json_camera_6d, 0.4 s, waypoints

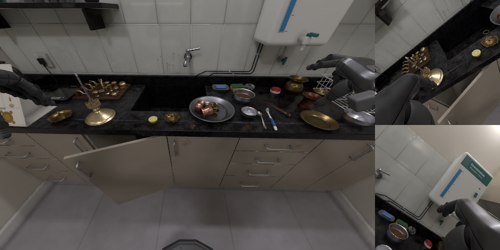R 364 -110 359, 4 5 100, 5 -100 4, 96, tips 15 -12 123, 23 106 124, 6 106 125, -10 41 66, -21 39 59. L -375 -23 295, 0 74 67, 6 67 -74, 96, tips 15 12 123, 21 -106 124, 4 -106 125, -13 -107 122, -28 -104 102. Base. Head 0 33. Camera 450, 0 -74 -67
{"right": {"position": [0.364, -0.110, 0.359], "rotation": [-0.998, -0.044, 0.039, 0.046, -0.998, 0.044], "gripper": 0.096, "thumb": [0.015, -0.012, 0.123], "index": [0.023, 0.106, 0.124], "middle": [0.006, 0.106, 0.125], "ring": [-0.010, 0.041, 0.066], "little": [-0.021, 0.039, 0.059]}, "left": {"position": [-0.375, -0.023, 0.295], "rotation": [0.998, -0.040, 0.043, 0.059, 0.672, -0.738], "gripper": 0.096, "thumb": [0.015, 0.012, 0.123], "index": [0.021, -0.106, 0.124], "middle": [0.004, -0.106, 0.125], "ring": [-0.013, -0.107, 0.122], "little": [-0.028, -0.104, 0.102]}, "base": [0.000, 0.000, 0.000], "head": [0.001, 0.574]}

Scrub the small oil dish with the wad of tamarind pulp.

{"right": {"position": [0.364, -0.110, 0.360], "rotation": [-0.998, -0.037, 0.046, 0.039, -0.998, 0.044], "gripper": 0.096, "thumb": [0.015, -0.012, 0.123], "index": [0.023, 0.106, 0.124], "middle": [0.006, 0.106, 0.125], "ring": [-0.010, 0.041, 0.066], "little": [-0.021, 0.039, 0.059]}, "left": {"position": [-0.375, -0.023, 0.296], "rotation": [0.998, -0.051, 0.039, 0.063, 0.669, -0.741], "gripper": 0.096, "thumb": [0.015, 0.012, 0.123], "index": [0.021, -0.106, 0.124], "middle": [0.004, -0.106, 0.125], "ring": [-0.013, -0.107, 0.122], "little": [-0.028, -0.104, 0.102]}, "base": [0.051, 0.079, -0.016], "head": [0.003, 0.572]}
